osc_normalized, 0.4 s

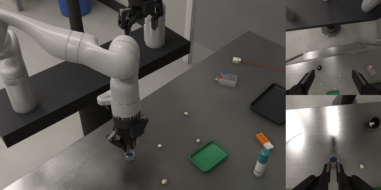R 597 -211 61, -1 0 -100, 0 100 0, 13. L 381 10 241, 0 0 -100, 12 99 0, 85. Camera 1144 -566 855, -59 44 -68, 62 79 -2

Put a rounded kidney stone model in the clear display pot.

[0.001, 0.005, -0.090, -0.002, -0.004, 0.000, 0.46, 0.000, 0.000, 0.000, 0.000, 0.000, 0.000, -0.99]
